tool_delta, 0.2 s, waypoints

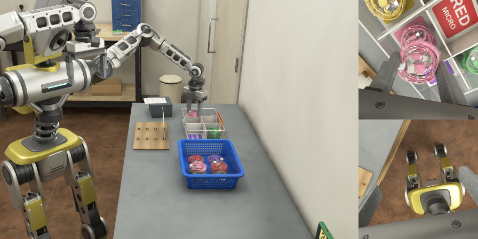R -284 385 1168, 0 100 0, -69 0 -72, 110. L 96 704 1656, 0 100 0, 77 0 -63, 50. Base. Camera 805, 1 41 91, 100 -4 0

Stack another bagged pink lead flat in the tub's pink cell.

R500500500 L507494507500500500499 B500500500
